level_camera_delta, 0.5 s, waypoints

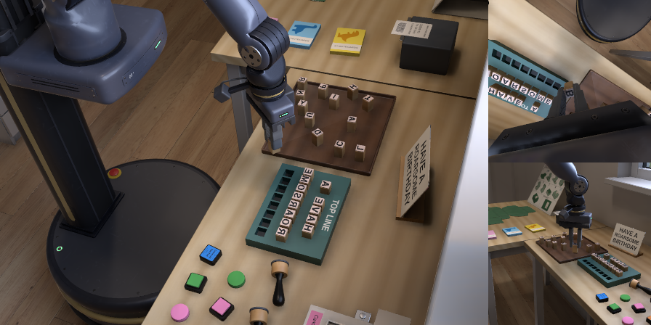R -21 779 811, 1 100 0, -43 0 90, 17. Base. Camera 869, -7 72 69, 99 10 0

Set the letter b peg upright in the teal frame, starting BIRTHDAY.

R474501362499433500483 B500500500
